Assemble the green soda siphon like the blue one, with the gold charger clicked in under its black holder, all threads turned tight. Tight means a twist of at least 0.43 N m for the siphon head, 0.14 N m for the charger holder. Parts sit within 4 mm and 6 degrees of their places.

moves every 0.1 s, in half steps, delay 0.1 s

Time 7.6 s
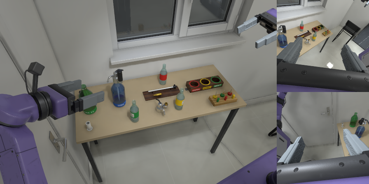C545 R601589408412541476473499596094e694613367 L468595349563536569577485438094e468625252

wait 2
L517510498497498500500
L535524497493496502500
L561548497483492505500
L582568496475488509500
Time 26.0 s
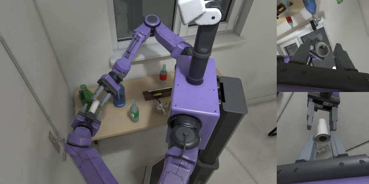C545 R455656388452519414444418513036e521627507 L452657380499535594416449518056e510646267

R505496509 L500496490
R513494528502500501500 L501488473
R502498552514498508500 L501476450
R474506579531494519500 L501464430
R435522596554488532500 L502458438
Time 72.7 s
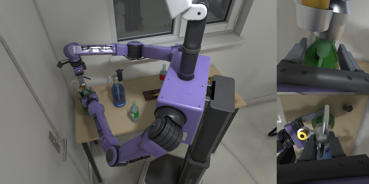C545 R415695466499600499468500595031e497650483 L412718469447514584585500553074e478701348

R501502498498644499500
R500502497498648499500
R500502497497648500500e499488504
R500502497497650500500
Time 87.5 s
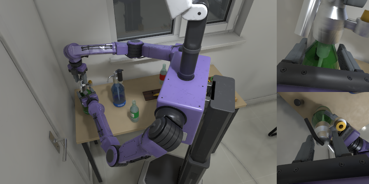C545 R415696466499600499596501471031e497650483 L412718469447514584585500553072e478701349

R500502500500500500490
R500502500500502500490
R500502500500528500490
R500502500500568500500
R500502500498606499500e499490502
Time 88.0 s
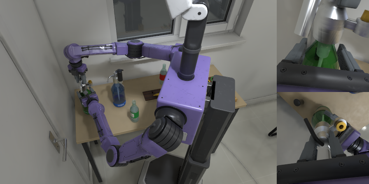C545 R415696466499600500591501459031e497649483 L412718469447513584585500553072e478701349

R500502500498628499500
R500502500498636499500e501496498
R500502500497638500500
R500502500497638500500
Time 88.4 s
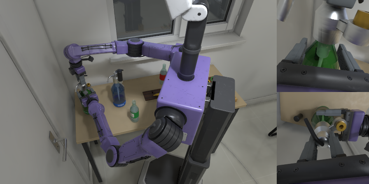C545 R415696466499600500549501413031e497648483 L412718469447513584585500553072e479701349

R500502500496636499500
R501504498496616499500e499490502
R501504498496588499500
R501506498496560499500
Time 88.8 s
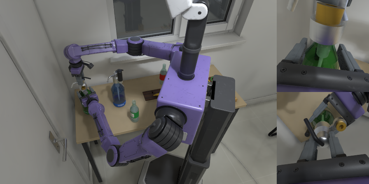C545 R415696466499600501480500402031e497645483 L412718469447513584585500553072e478701349

R500506497496544499500
R500508497496538499500
R498508499498538499500
R498508499500540500500
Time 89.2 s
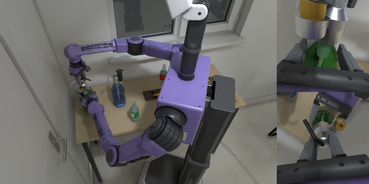C545 R415696466499600499456499410032e497645484 L412718469448513585585500552072e478700348

R498508499500540500500e497504500 L498502499500498500490
R498506499498534499500
hold
L497506500498496499500
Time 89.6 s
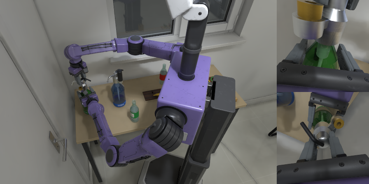C545 R415697466499600500440499420032e497645483 L413717469449513585586500551070e478700348

R497506500 L497508500498496499490
hold
hold
hold
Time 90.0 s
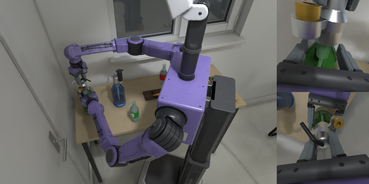C545 R415697466499600500438499422032e497645483 L413717469449513585586500552070e478700348

hold
R497506500499510502500
R497506500499514502500
R497506500499518502500
R496506499499520502500
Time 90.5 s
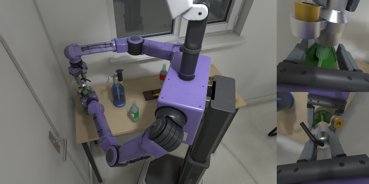C545 R415697466499600500434499425032e497644484 L413717470449513585586500551069e478700348

hold
hold
R494506501500508500500
hold
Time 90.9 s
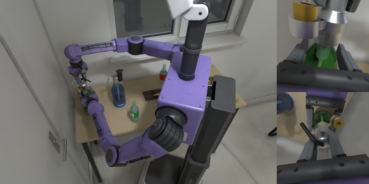C545 R415697466499600500432499427032e497644484 L413717470450513585586500551069e477700348

hold
hold
R496502502500500500500 L497502500500500500500
hold
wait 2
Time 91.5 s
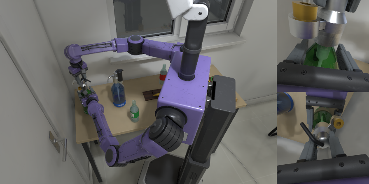C545 R415697465499600500431499427032e497644484 L413717470450513586586499551069e477700348

hold
R499500502500500500500 L499500502500500500500
hold
hold
hold
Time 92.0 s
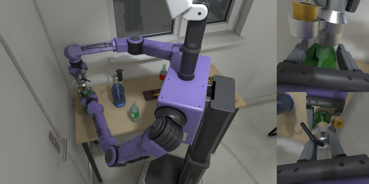C545 R415696466500600499432499427031e497644484 L413717470450513586586499550068e477700348

hold
L500500500
hold
hold
R500500500500500500513 L500500500500500500525
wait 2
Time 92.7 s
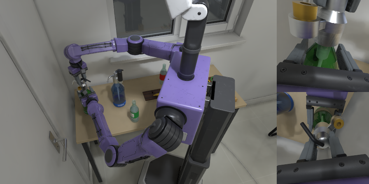C545 R415696466500600499432499427044e497644484 L413717470450513586587499550094e477700348

hold
hold
R498490499500504500500 L504502488498494499500
R497476500499506502500 L514504473497492500500
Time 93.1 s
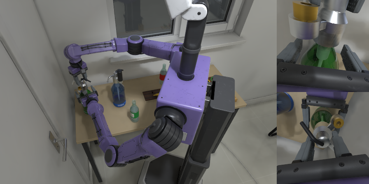C545 R415696466500600499432499427044e497644484 L413717470450513586586499550093e477700348

R497448500 L528500448
R498420499502504501500 L545494426
R500400500502502501500 L556486412
R501394498 L560484407
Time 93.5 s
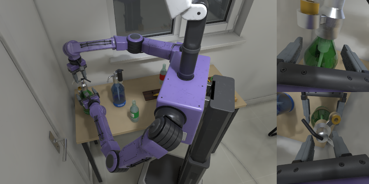C545 R414688466499600499430499429044e497638482 L417717461447514584585500553093e480702336

R501408498e497460475 L550486420
R500430500e497474475 L538490441
R500458500 L523494464
hold
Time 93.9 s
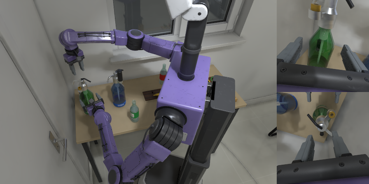C545 R415673465499600500429499429044e497633479 L425715449447514584585500553093e484702323

hold
hold
hold
B495500501
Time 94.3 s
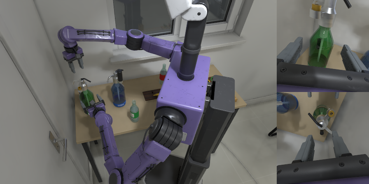C545 R415672466499600500429499429044e497632478 L426715447447514584585500553093e484702322

B484500504
R503498500 L503498500 B469500507
B456500510
B446499512
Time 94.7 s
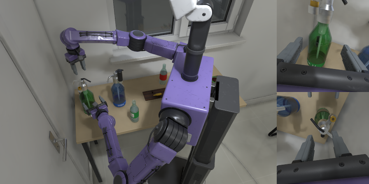C545 R423673461499600499430499428044e506633474 L434715442446514583584500554093e495702318

B439499514
B435499514
B437499513
B442499513
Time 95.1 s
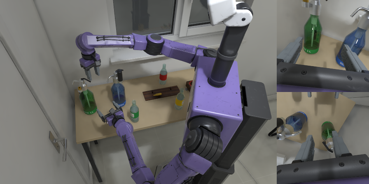C545 R446672446499600500434499425044e527632464 L458715429443513581582500558093e523702307

B451499510
B463500507
B477500504
hold
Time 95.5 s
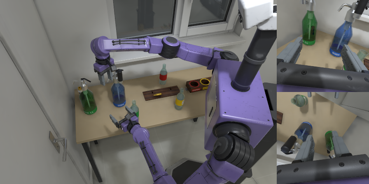C545 R461671438498600500435499424044e541632458 L474714421441513579580500560093e541703302

hold
hold
hold
hold
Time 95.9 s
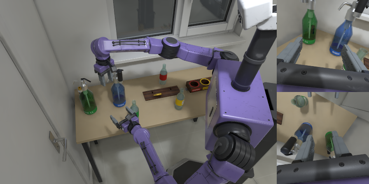C545 R459672439499600499435499424044e541632458 L472715421441514579580500560093e541702301

hold
hold
hold
R510514510499498502488
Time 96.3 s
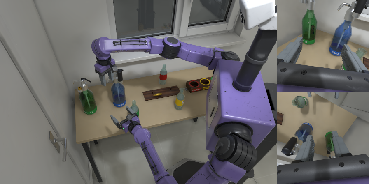C545 R460672439499600499435499424044e541632458 L473715421441514579580500560093e541702301

R528528522499494504500
R556550542498488509500
R577570560499480512500e567542661
R596590575498472516500e592556674
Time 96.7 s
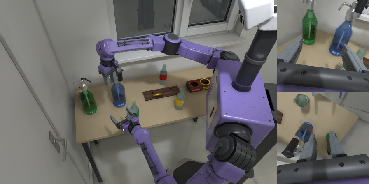C545 R467678444494600499440496420032e547635475 L473715421441513579580500560093e541702301

R608602582497466520500e615570668
R614606584499460524500e634576653 Le497500498
R617606584499456527500e652576634
R617606584502452530500e660568610
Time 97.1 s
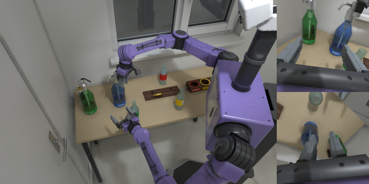C545 R484695457482598496458489410032e566647501 L473715421441514579580500560093e540703301

R614606584504452531500
R613608586507452533500
R613606586507452533500
R614606584510454533500
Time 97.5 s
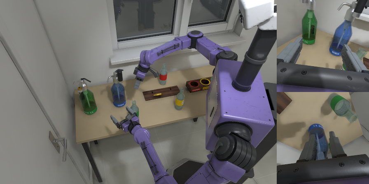C545 R502713471466594492486486402032e595654514 L473715421441514579580500560093e541702301

R614604584513456533500
R614604584514460531500
R611602585512464530500
R606596578510470526500
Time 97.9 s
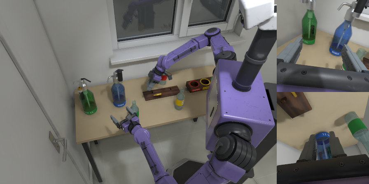C545 R523732486451586488514494401032e621650516 L473715421441514579580500560093e541702301

R594586571510478520500
R574566555507484513500
R550546539505490509500
R528526522
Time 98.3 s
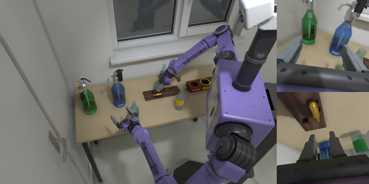C545 R534742495445583486523499403032e631646514 L473715421441514579580500560093e541702301

hold
hold
hold
hold
R497518500
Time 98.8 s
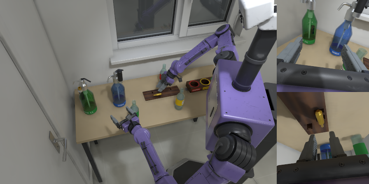C545 R536744496444582487524500403032e631646514 L473715421441514579580500560093e541702301

R496536499
R497558500
R497566500
R499560502
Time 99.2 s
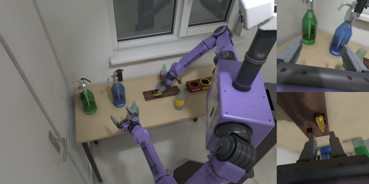C545 R535751496445582486523500403032e627649515 L473715421441514579580500560093e541702301

R500548500
R501528498
hold
hold
